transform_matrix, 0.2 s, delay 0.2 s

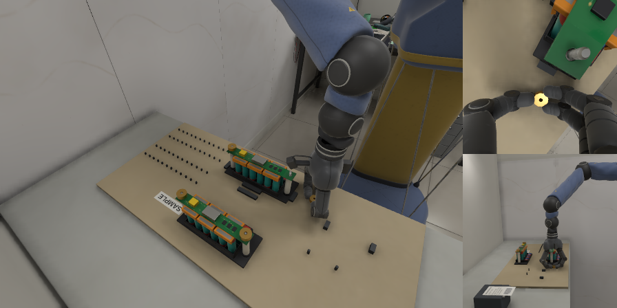R 736 -313 14, 0 0 -100, -95 -31 0, 12, tips 0 -20 158, 15 15 160, -15 15 160. Base. Camera 1147 -312 529, -64 -37 -67, -46 88 -5
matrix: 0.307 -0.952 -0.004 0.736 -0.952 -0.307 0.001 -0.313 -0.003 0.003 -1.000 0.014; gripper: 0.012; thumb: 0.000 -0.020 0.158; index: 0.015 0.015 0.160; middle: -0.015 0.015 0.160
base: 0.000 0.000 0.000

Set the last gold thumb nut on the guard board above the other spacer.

matrix: 0.307 -0.952 -0.003 0.735 -0.952 -0.307 0.001 -0.313 -0.002 0.003 -1.000 0.051; gripper: 0.000; thumb: 0.000 -0.015 0.155; index: 0.015 0.011 0.158; middle: -0.015 0.010 0.158
